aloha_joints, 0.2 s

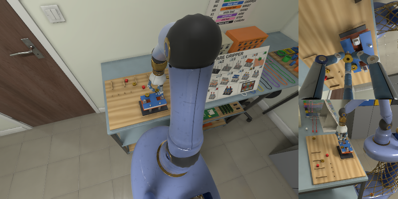R joints -7 15 -13 122 5 44 -139, 429 -32 134, 0 0 -100, -64 77 0, 20, tips 0 -19 146, 15 8 146, -15 8 146. Torso joints 517. Base. Head -15 57. Camera 7 132 728, 52 -14 -84, -27 -96 0
[-0.119, 0.261, -0.230, 2.124, 0.083, 0.763, -2.427, 0.14, 0.000, -0.019, 0.146, 0.015, 0.008, 0.146, -0.015, 0.008, 0.146, 0.517, 0.000, 0.000, 0.000, -0.269, 0.999]

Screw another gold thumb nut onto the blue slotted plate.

[-0.119, 0.271, -0.227, 2.122, 0.086, 0.755, -2.426, 0.03, 0.000, -0.010, 0.143, 0.005, 0.001, 0.141, -0.006, 0.003, 0.142, 0.517, 0.000, 0.000, 0.000, -0.269, 0.999]
